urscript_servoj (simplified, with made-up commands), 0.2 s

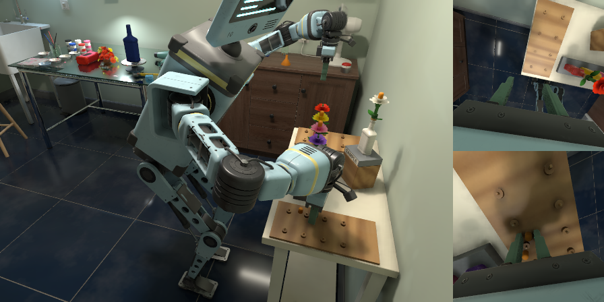R joints 116 51 -100 110 83 -80 69, 481 -255 805, -1 -2 -100, -18 -98 2, 23. L joints 140 64 -83 112 -72 108 -129, 437 327 1056, 0 -1 -100, 0 -100 1, 60. Torso joints 365. Base. Camera 429 -973 1479, -25 80 -55, 95 31 1
right: servoj([2.0290, 0.8987, -1.7384, 1.9126, 1.4539, -1.3950, 1.2082])
right: rq_move(202)
left: servoj([2.4367, 1.1108, -1.4566, 1.9532, -1.2596, 1.8890, -2.2430])
left: rq_move(117)
set_torso([0.365])
set_base([0.000, 0.000, 0.0000])

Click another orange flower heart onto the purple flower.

right: rq_move(255)
